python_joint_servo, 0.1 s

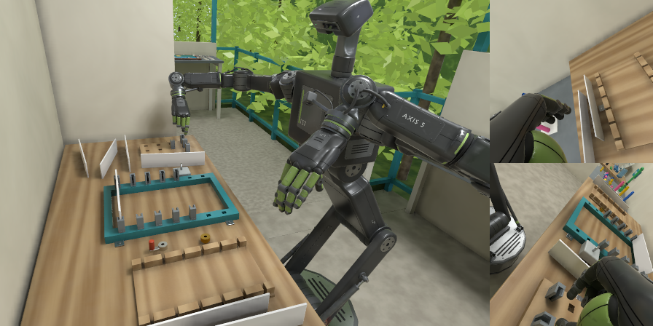R joints 59 77 -59 64 121 -94 -102, 395 -507 946, 2 1 -100, 4 100 1, 15, tips 15 26 125, 15 68 125, 7 43 74, -10 40 66, -21 39 59. L joints 106 89 -78 139 78 -92 62, 349 338 1106, -1 1 -100, -97 -25 1, 96, tips 15 12 123, 21 -106 124, 4 -106 125, -13 -107 122, -28 -104 102. Torso joints 437. Base. Camera 687 793 1434, -38 -82 -43, -92 39 7
right.servo_j([1.026, 1.337, -1.037, 1.124, 2.106, -1.639, -1.774])
right.gripper.move(0.015)
right.move_thumb(0.015, 0.026, 0.125)
right.move_index(0.015, 0.068, 0.125)
right.move_middle(0.007, 0.043, 0.074)
right.move_ring(-0.010, 0.040, 0.066)
right.move_little(-0.021, 0.039, 0.059)
left.servo_j([1.851, 1.550, -1.368, 2.418, 1.361, -1.602, 1.075])
left.gripper.move(0.096)
left.move_thumb(0.015, 0.012, 0.123)
left.move_index(0.021, -0.106, 0.124)
left.move_middle(0.004, -0.106, 0.125)
left.move_ring(-0.013, -0.107, 0.122)
left.move_little(-0.028, -0.104, 0.102)
torso.move(0.437)
base.move(0.000, 0.000, 0.000)

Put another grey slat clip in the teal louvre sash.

right.servo_j([1.017, 1.306, -1.043, 1.054, 2.078, -1.665, -1.846])
right.move_thumb(0.016, 0.026, 0.125)
right.move_middle(0.006, 0.043, 0.073)
